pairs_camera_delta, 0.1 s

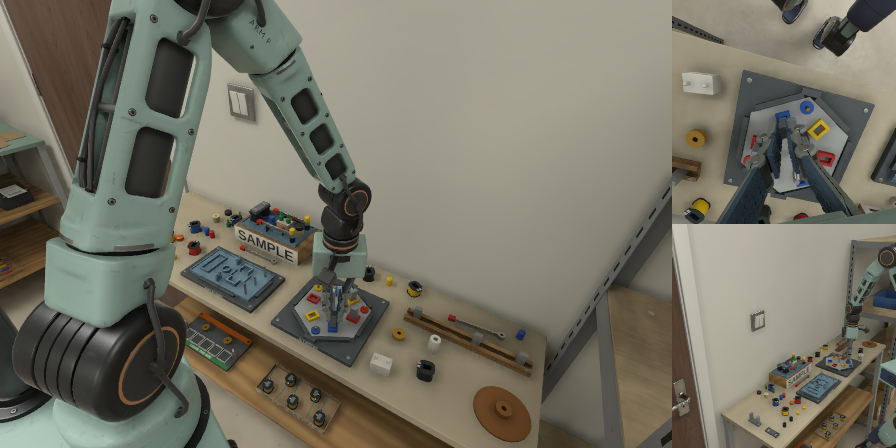R -3 181 726, -6 82 57, -100 -5 -3, 9. Base. Camera 1467, 6 -82 -56

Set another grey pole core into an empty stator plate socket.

position x=-1 y=+3 z=+3 rotation rx=+0.0 ry=+0.0 rz=-0.1 grip=-9 | base forward=+0 left=+0 turn_left=+0.0
